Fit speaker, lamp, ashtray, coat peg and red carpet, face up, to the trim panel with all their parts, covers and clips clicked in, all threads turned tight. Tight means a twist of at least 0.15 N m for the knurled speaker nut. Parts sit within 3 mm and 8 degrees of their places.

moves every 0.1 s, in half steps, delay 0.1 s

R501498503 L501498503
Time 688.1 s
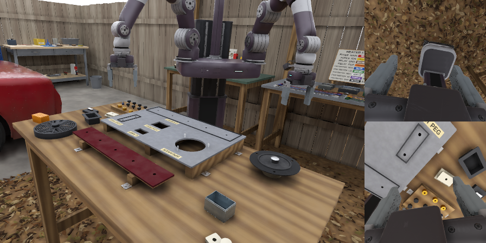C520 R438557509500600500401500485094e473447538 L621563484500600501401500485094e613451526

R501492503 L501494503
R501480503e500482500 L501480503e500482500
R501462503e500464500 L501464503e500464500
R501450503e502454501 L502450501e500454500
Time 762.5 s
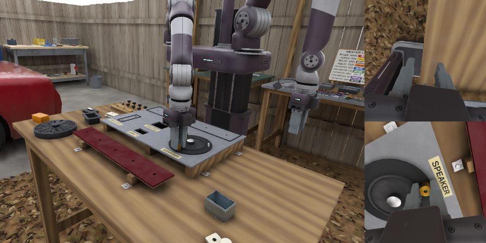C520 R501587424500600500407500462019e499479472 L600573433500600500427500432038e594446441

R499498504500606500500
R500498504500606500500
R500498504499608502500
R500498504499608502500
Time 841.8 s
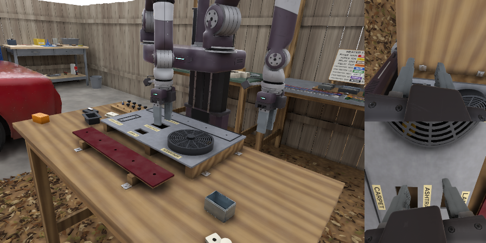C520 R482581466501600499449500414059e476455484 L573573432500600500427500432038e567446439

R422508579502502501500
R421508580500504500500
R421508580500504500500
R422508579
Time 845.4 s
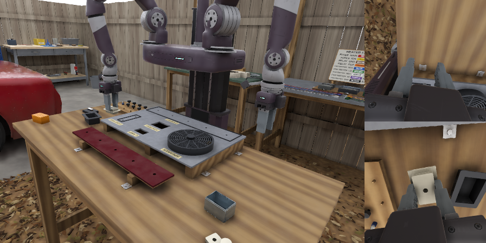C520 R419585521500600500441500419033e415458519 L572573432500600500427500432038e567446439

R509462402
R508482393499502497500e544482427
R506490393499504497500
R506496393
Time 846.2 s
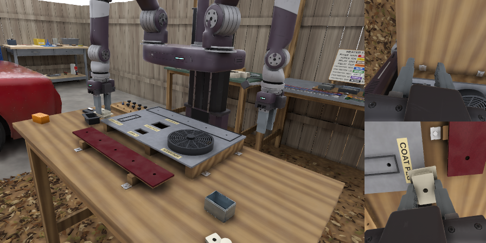C520 R423580477499600501438500422033e433455493 L572573432500600500427500432038e567446439

R532496397498504499500e538514446
R549496408498504499500
R568496420498504499500
R587496442498504499500
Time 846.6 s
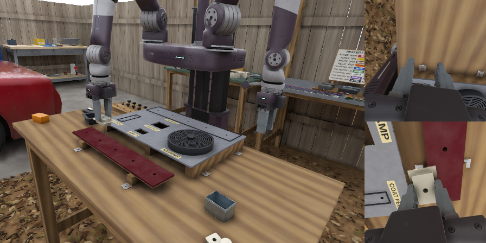C520 R433579457499600500436500424033e443457483 L572573432500600500427500432038e567446439

R601494463498504499500
R607494486499504497500
R605496505499504497500
R593500532501504498500
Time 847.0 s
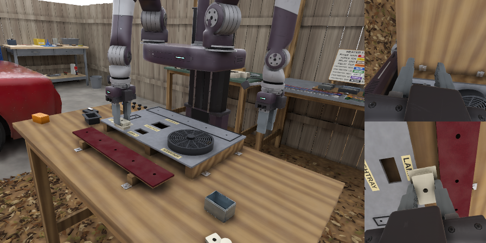C520 R455578452499600500433499426033e458456480 L573573432500600500427500432038e567446439

R575508555501504498500
R547522549
R521534528
R506526511
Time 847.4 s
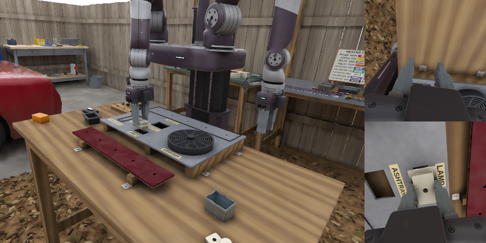C520 R465582460500600500432500427033e465458480 L573573432500600500427500432038e567446439

hold
hold
hold
R499502502500502500500
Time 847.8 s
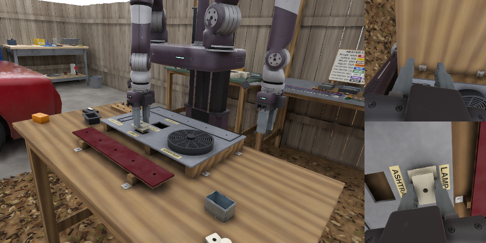C520 R466584461500600500432500427033e466459479 L573573432500600500427500432038e567446439

R499506502
R499512502
R499514502
R499514502
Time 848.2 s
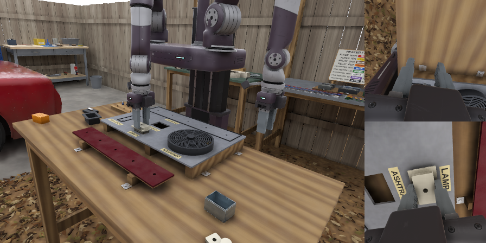C520 R466586461500600500431500427033e465461479 L573573432500600500427500432038e567446439

R499514502
R499516502
R499516502
R499516502
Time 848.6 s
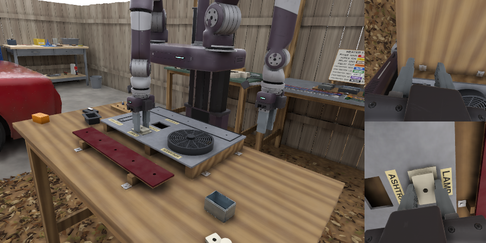C520 R465588461500600500431500427033e465463478 L573573432500600500427500432038e567446439

R499522502
R501522503500500500500
hold
hold
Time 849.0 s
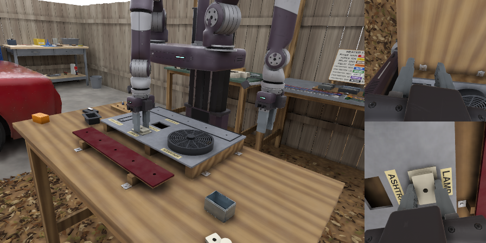C520 R465589461500600500431500427033e465464478 L573573432500600500427500432038e567446439

R502516501
R502510501
R502502501
R502496501
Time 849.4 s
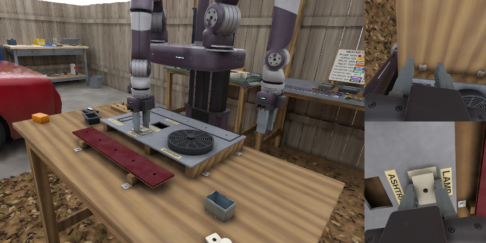C520 R465589461500600500431500427033e466464478 L572573432500600500427500432038e567446439

hold
hold
hold
R502496501500500500513
hold
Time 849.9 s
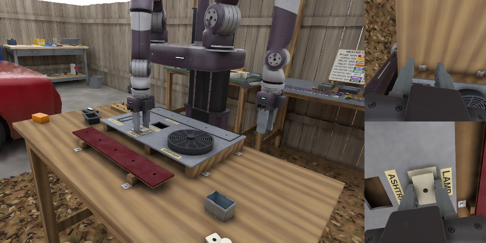C520 R465589461500600500431500427034e466463478 L572573432500600500427500432038e567446439

R501496503
hold
R497496503
R493478506
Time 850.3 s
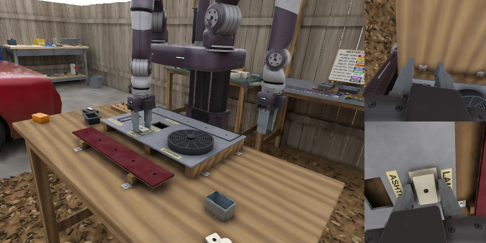C520 R466588461500600500431500427046e466463478 L573573432500600500427500432038e567446439

R489460513500504500500
R469460535500510500500
R447470558500518500500
R432486574500522500500
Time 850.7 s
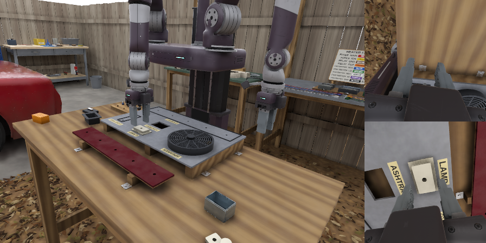C520 R461581465500600500428500431046e460455482 L573573432500600500427500432038e567446439

R426498578500524500500
R429506582502524501500
R430506584502526501500
R435506588500526500500
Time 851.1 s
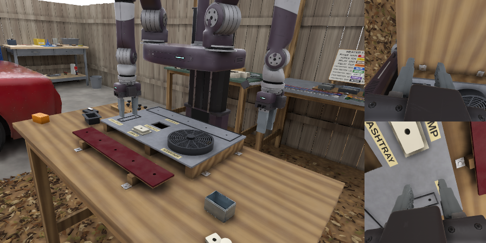C520 R446581482500600500417500444046e446454490 L572573432500600500427500432038e567446439

R441506590500526500500
R445508596502526501500
R447508595501526503500
R454508600501528503500
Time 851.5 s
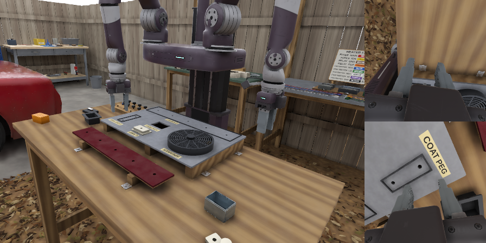C520 R433582501501600500408500461046e429455502 L573573432500600500427500432038e567446439

R460506600502528501500
R465508604502526501500
R469508606501526503500
R476508609502526501500
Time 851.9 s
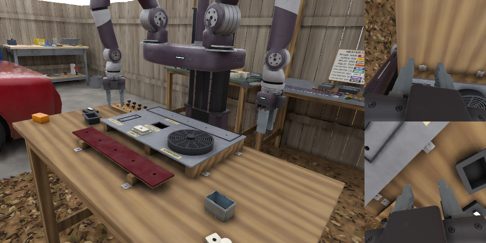C520 R425584521500600499402500480046e415457521 L572573432500600500427500432038e567446439

R481506609502526501500
R486508606502526501500
R491508608502526501500
R496508608504526501500
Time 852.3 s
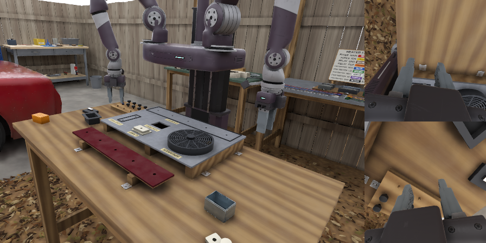C520 R421585544501600499400500499046e409459548 L572573432500600500427500432038e567446439

R500506608504526501500
R503508607502524501500
R502512598502522501500
R502518572503516499500
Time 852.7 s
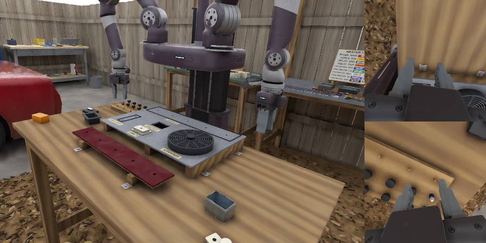C520 R421587566500600499401500516046e414461573 L572573432500600500427500432038e567446439

R501520546503510499500
R500514522
hold
hold
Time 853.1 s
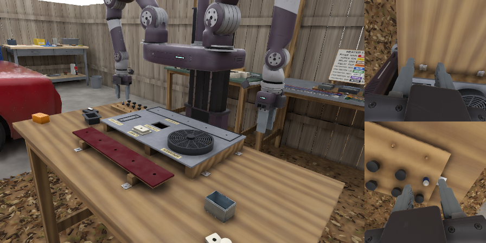C520 R421590575500600499403500522046e416463579 L572573432500600500427500432038e567446439

hold
hold
hold
hold
R499500497
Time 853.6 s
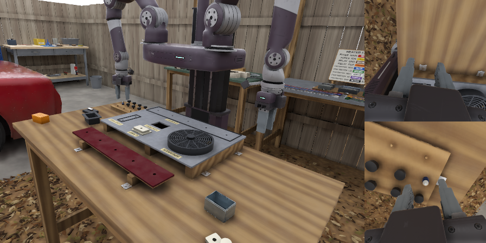C520 R421590575500600500403500522046e415463578 L572573432500600500427500432038e567446439

hold
hold
hold
R500500500500500500486
hold
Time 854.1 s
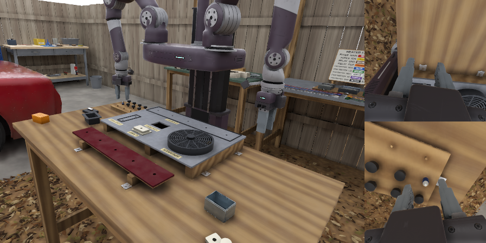C520 R421590574500600500403500522046e415464578 L572573432500600500427500432038e567446439

hold
hold
R500504500
R500512500
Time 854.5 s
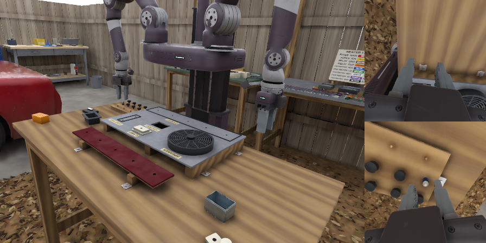C520 R421591574500600500403500522032e415464578 L572573432500600500427500432038e567446439

R499518502
R499520502
R500518500
R500518500
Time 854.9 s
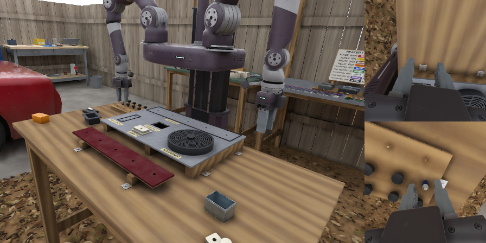C520 R421595575500600500403500522032e414468579 L572573432500600500427500432038e567446439

R501516498
R500512500
R500506500
hold
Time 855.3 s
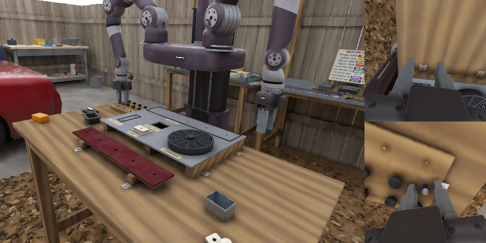C520 R421598575500600500403500522032e414471579 L572573432500600500427500432038e567446439

hold
hold
R500500500500502500468
hold
R500500500500500500500
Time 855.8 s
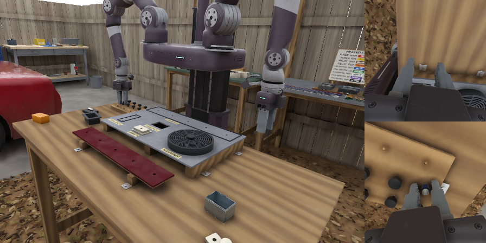C520 R421598575500600500403500523012e414471579 L572573432500600500427500432038e567446439

hold
R499486497
R498464493
R498452471
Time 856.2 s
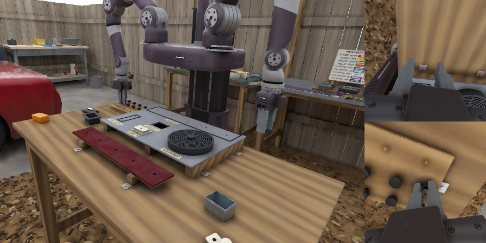C520 R421595574500600500403500523012e414468578 L572573432500600500427500432038e567446439

R499454437
R497466409
R494478395
R494488390
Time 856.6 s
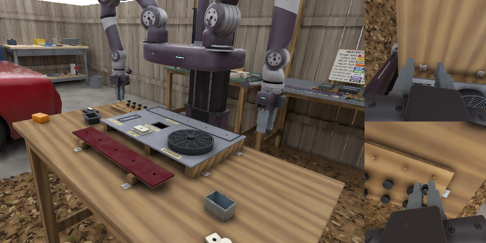C520 R420587560500600501403500523012e411461566 L573573432500600500427500432038e567446439

R492492389
R491494391
R489494392
R486494393
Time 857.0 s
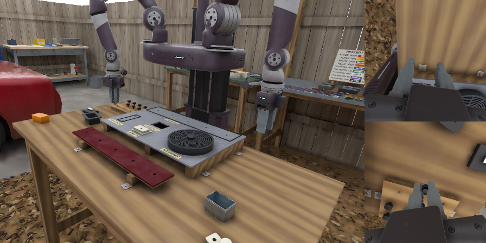C520 R418586534500600501403499523012e410459532 L572573432500600500427500432038e567446439

R484494393498500499500
R483494392
R481494391
R479496395
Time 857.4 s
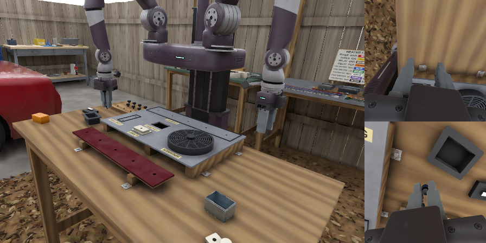C520 R415584511500600501403500523012e417457513 L572573432500600500427500432038e567446439

R479496395
R481494396e530506445
R483494392
R491492391
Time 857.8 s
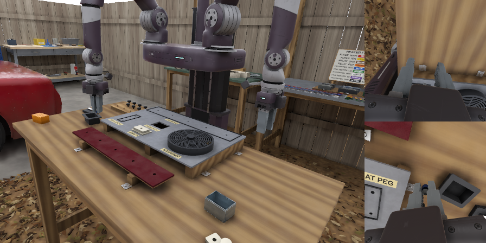C520 R411584489500600501403500523012e423458501 L572573432500600500427500432038e567446439

R507492391
R527492399
R549492408
R570492420
